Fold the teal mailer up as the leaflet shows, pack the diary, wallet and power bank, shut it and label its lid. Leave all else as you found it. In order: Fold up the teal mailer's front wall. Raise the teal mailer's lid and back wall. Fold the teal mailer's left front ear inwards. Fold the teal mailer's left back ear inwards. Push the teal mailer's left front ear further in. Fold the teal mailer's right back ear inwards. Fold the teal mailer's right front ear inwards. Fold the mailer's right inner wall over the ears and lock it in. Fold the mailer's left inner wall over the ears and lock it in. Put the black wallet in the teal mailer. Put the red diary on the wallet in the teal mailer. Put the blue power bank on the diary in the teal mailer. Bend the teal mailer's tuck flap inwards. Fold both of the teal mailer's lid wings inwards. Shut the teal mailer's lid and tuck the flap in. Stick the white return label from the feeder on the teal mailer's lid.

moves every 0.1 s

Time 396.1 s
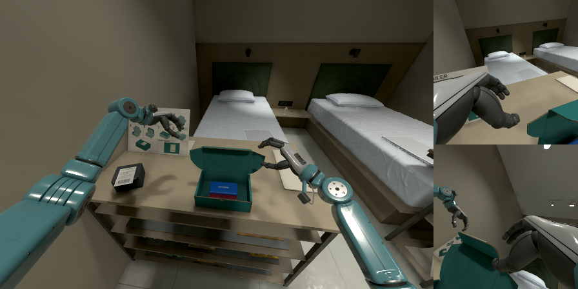C534 R542581356431545557489415552047t515516625i521578625m504578625e589607252 L458576391558581504494509401047t515484624i521423625m504422625e415568300 E504534

Re465513503
R500500500
hold
hold
R500500500
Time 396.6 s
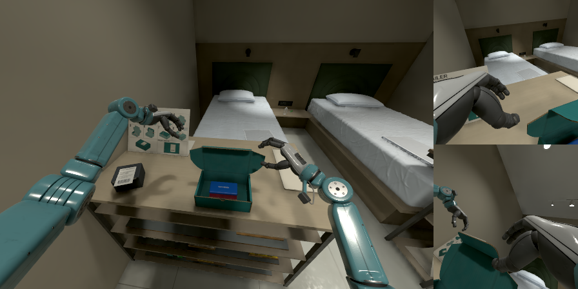C534 R542581356431545558489415552047t515516625i521578625m504578625e580610253 L458576391558581504494509401047t515484624i521423625m504422625e415568300 E504534

hold
hold
R504498503497502500500e500499502 L498497496502500500500
R507496506492504500500 L496495491503500500500
R510494508487505500500 L503506490503500500500
R513493510484506501500 L514522494
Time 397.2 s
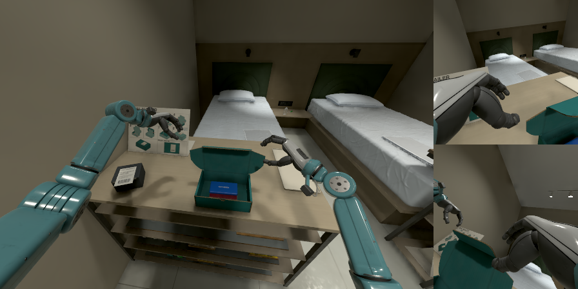C534 R546580359434552555492423564047t515516625i521578625m504578625e582608255 L458577388558581507494512401047t515484624i521423625m504422625e412571298 E504534

R515493512483508501500 L519527497
R516492513483508501500 L516522498
R515492512483508501500 L508512499
R515493512482508501500
R514493512482508500500 L501500500
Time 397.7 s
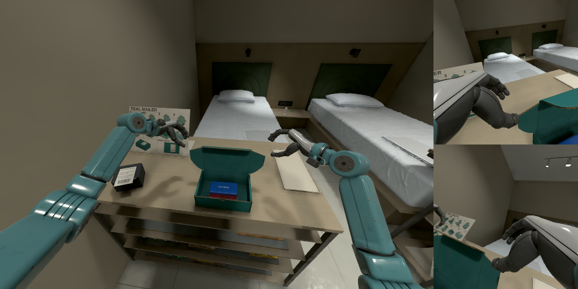C534 R554577365440567544504447585047t515516625i521578625m504578625e585602264 L464585387558581506494512401047t515484624i521423625m504422625e414577296 E504534

R514493512483507500500
R515493512483507501500
R515493512483508501500
R515493513483508500500
R514494513483507500500
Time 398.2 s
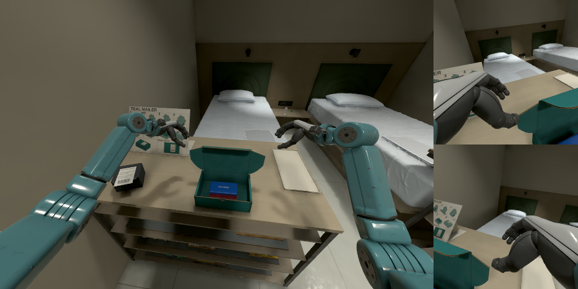C534 R562573371445578529517476596047t515516625i521578625m504578625e588590276 L464585387558581506494512401047t515484624i521423625m504422625e414577296 E504534

R504506512485506500500
R491522510489505500500
R483528507494503500500
R483526505
R489517502 L500500500
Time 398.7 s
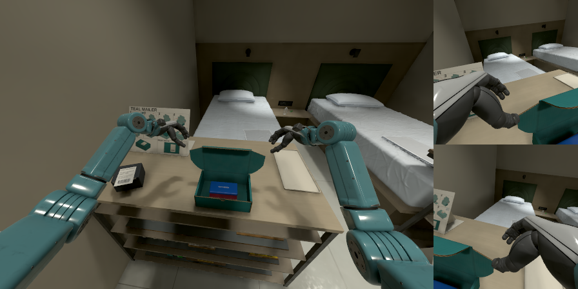C534 R557584375446581521522490597047t515516625i521578625m504578625e584587280 L464585387558581506494512401047t515484624i521423625m504422625e415577296 E504534

hold
R499500500
hold
hold
R496507500t500504500i500496501m500495500 L505507497500499500500t500496500i500504500m500504500
R491513499t500505500 L510514495500498500500t500495500i500505500m500505500
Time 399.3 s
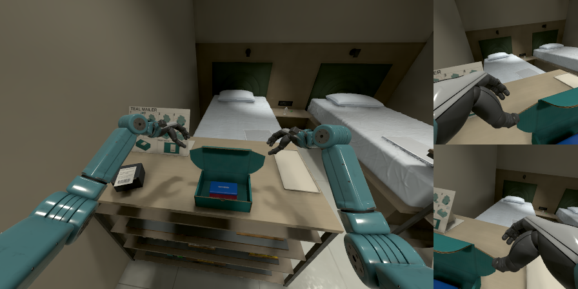C534 R556586375446581522522489597046t515516625i521577625m504576625e583589280 L464586387558581507494512401045t515484624i521423625m504423625e415578296 E504534

R489517499t500505500i500495500m500495500 L512517495499498500500i500505500m500505500
R490515501501501500500t500505500i500494500m500495500 L511515498t500496500i500505500m500505500
R490515502t500505500i500494500m500495500 L510515499i500505500m500505500
R490515501t500505500i500494500m500495500 L510515499t500497500i500505500m500505500
R490515501t500505500i500494500m500495500 L510515499t500497500i500505500m500505500
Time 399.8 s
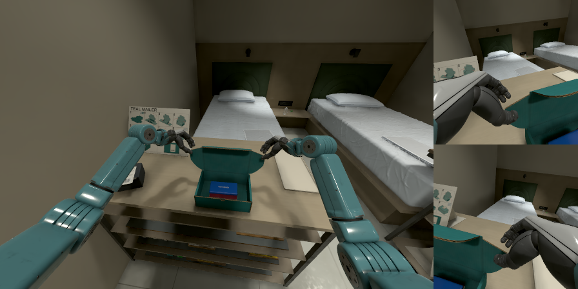C534 R550595375446581523523488597027t515525625i521567626m504567625e579593277 L471595386558581507496511401030t516477624i521433625m504432625e417582294 E504534

R491514502t500505500i500494500m500495500 L509513499t500497500i500505500m500505500
R494508501t500505500i500494500m500495500 L506508499t500497500i500505500m500505500
Rt500505500i500494500m500495500 Lt499496500i500505500m500505500
Rt500505500i500494500m500495500 Li500505500m500505500
Rt500505500i500493500m500495500 Lt500496500i500505500m500505500
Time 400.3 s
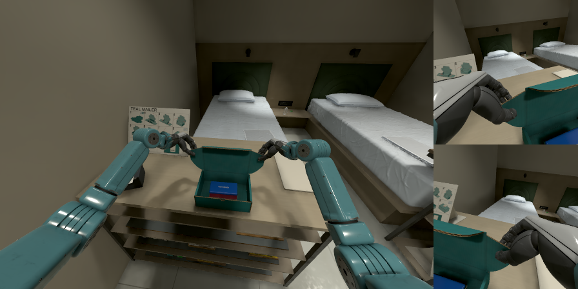C534 R548597375446581523523488597011t515532625i521558626m504559625e578594276 L473598385558581507496512401017t515473624i521441626m504440625e419584293 E504534

Rt500506500i500493500m500495500 Lt500496500i500505500m500505500
Rt500506500i500493500m500495500 Lt500496500i500506500m500505500
Rt500506500i500497499m500494500 Lt500496500i500506500m500505500
Rt500506500m500495500 Lt500496500i500505500m500505500
Rt500507498i500494498m500499499 Lt500496501m500504500
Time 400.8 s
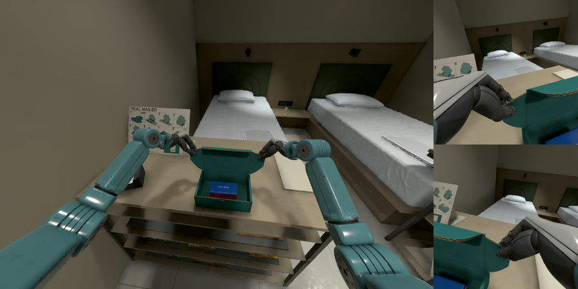C534 R548597375446581523523488597000t515537626i521551626m504552626e578594276 L473598385558581507496511401003t515466624i521448626m504448626e418584293 E504534

Rt501517493i499488496m501497497 Lt500495500
Rt503526487i498483492m501494495 Lt500494500
Rt503527487i498482492m501493496 Lt500494498i500505498m500502499
Rt503527488i497481491m500492496 Lt501486495i499512495m500506497
Lt502477490i498517492m501509495
Rt503526488 Lt503474489i497518492m501509495
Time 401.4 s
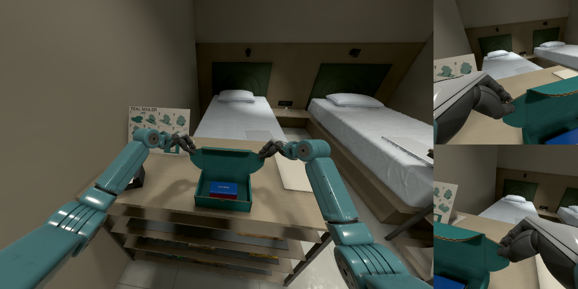C534 R548598375446581523523488597000t515539624i522551626m504553625e578594276 L473598385558581507496511401000t515463624i522450625m504450625e419584293 E504534

Lm501509495
hold
R500500499499502500500 L500500499499497500500
R499500497497507501500e503500499 L500500497497492499500
R498500495495512502500 L501500494495488499500
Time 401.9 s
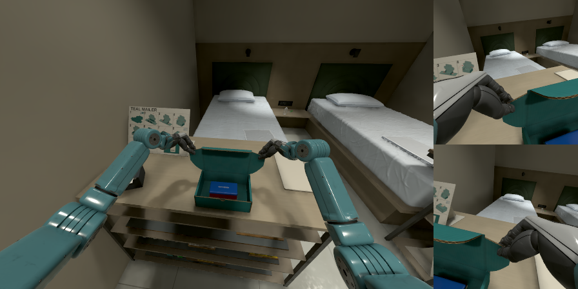C534 R548598375447581523527490596000t515539624i522550626m504553625e578595276 L473598385558581509501510400000t515463624i522452625m505450625e419585293 E504534

R497500493494515503500e498502499 L502499492493485499500
R496500492493517503500e500500500 L503499491492483499500
R495500492492517503500e497499502 L504500491492482499500
R494500492493517504500e495499503 L505500491493482498500
R492500493494517505500t506526488e496498503 L506500491493482497500
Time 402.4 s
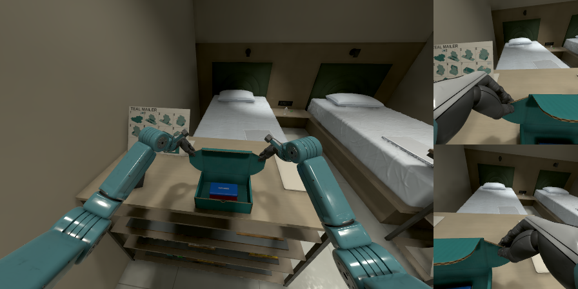C534 R547598371450582529555503584000t514539624i522549625m504554625e577595276 L472598381556582516532497405000t513463624i522453625m505448626e421588291 E504534

R490500493494518506500e496496504 L507499491493482496500t506474489i497515493m500512494
R488500494494518507500e497494506 L509499491493482495500
R488500494495517507500e499493507 L511500491493483494500
R488500494495517507500e496494507 L511500491494483494500
R488500494496517507500e495494508 L510500492494482494500
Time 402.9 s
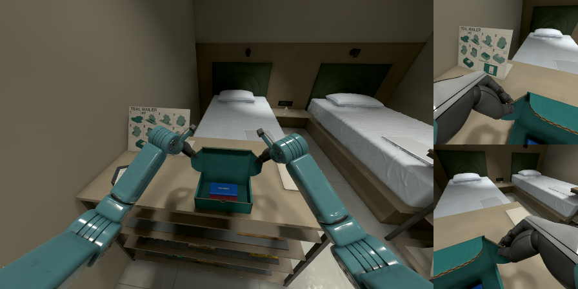C534 R544598369453580538578517560000t515539624i522551626m504552624e576592279 L475598377556580524560482422000t514464625i521452625m502451625e428590291 E504534

R488500495497518508500e495493507 L510501493495482494500t506473488m503508495e512498503
R488501496497518508500e490496506 L511501494495483494500e504494506
R488501497498517508500 L511500494496483493500e503493506
R487501497498517508500t505527488i497480491m501494498 L511501494497482492500e513499502
R487501497499517509500 L512501494497483492500e521504498
